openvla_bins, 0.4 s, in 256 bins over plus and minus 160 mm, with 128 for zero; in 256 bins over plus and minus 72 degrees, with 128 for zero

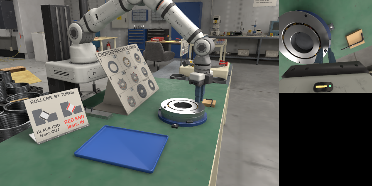R 260 25 945, 0 95 32, 72 -22 66, 16. Base. Camera 389, -1 -95 -31

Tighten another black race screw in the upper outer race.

128 128 128 128 128 128 0 128 128 128
